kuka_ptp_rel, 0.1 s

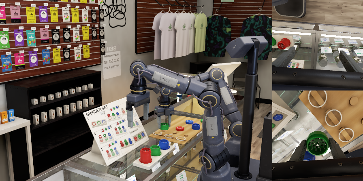R joints -15 32 19 84 -28 77 -103, 466 -55 110, 0 0 -100, -58 -81 0, 55. L joints -23 0 -46 60 -20 111 -32, 309 472 323, 0 0 -100, 0 100 0, 110. Torso joints 536. Base. Camera -368 1510 748, 54 -81 -23, -83 -55 0

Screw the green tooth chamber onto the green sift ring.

R: PTP_REL {A1 -1.78, A2 2.47, A3 2.69, A4 -1.15, A5 -1.59, A6 0.86, A7 -7.69}
R: GRIP(45.4)
